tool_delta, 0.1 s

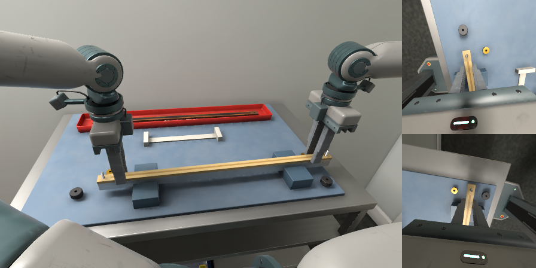R 323 407 490, 0 100 0, 18 0 -98, 21. L -178 407 399, 0 100 0, -18 0 98, 21. Base. Camera 479, 2 58 82, 100 -3 0

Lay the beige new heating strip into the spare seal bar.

R500501501500499500490 L499500500500498500479 B500500500
